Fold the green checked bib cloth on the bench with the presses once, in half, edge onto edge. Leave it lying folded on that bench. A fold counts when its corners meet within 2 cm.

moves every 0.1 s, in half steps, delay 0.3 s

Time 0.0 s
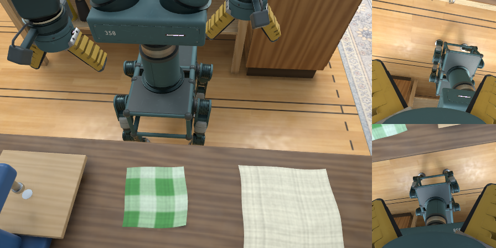C557 R440600348500600500400500508087e418518423 L526600367500600500400500508087e541514442

hold
L488510488
L471524471497500501500
L452538452
L439546442497500501500
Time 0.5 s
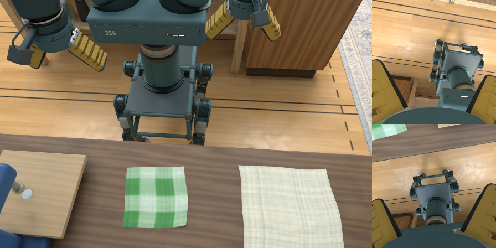C557 R440600348500600500400500508087e418518423 L525601367500600500400500508087e541514441

L431552435496500500500
L431554435
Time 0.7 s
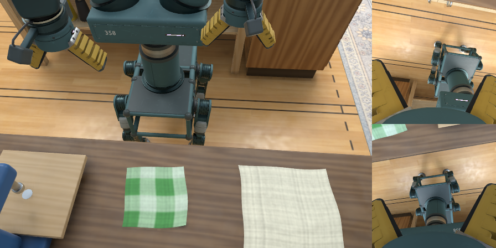C557 R440600348500600500400500508087e418518423 L520604362500600499400500508087e540516435

L431552435495500501500
L431550435495500501500
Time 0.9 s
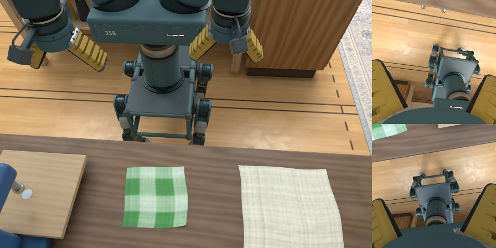C557 R440600348500600500400500508087e418518423 L513610356500600498400500508087e537518426

L431552433495500501500
L433552434496498500500
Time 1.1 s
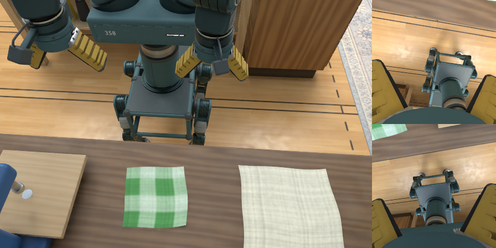C557 R440600348500600500400500508087e418518423 L507615349500600497400500508087e534521417

L433554434495498501500
L431554435495500501500
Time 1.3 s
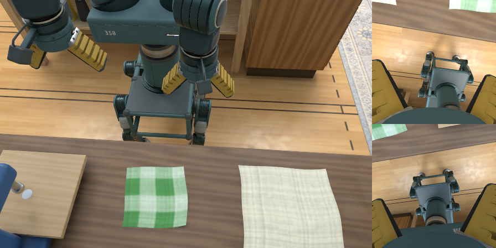C557 R440600348500600500400500508087e418518423 L501619344500600496400500508087e532524413

L441548443495500501500
L448538450496500500500
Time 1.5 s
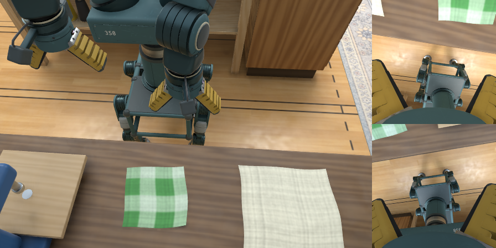C557 R440600348500600500400500508087e418518423 L492626335500600494400500507087e525531401

L467524469
L485510486
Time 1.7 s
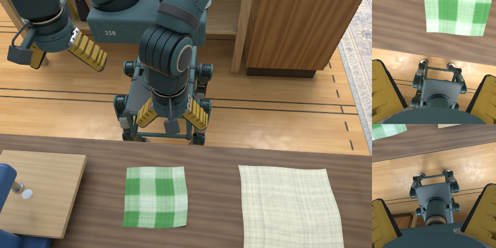C557 R440600348500600500400500508087e418518423 L487630331499600493400500507087e522533398

hold
hold
